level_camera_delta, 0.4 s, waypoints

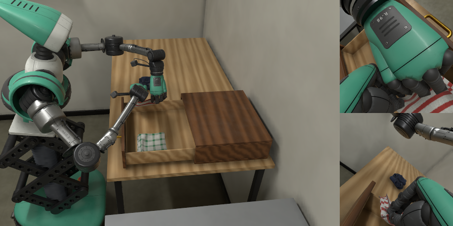R -146 833 1231, -4 94 35, -12 -35 93, 0, tips 15 38 123, 22 44 124, 4 48 126, -13 47 121, -28 49 109. L -57 834 1241, -4 94 35, -12 -35 93, 0, tips 15 -39 125, 22 -51 126, 3 -51 126, -13 -47 122, -28 -49 109. Base. Camera 967, 1 59 81, 100 -2 0

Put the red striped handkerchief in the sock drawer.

R506542448501500500500t503517493i497490496m501494496r500500500l500500500 L506541450501500499500t502474489i497515494m501507496r500500500l500499501 B500500500
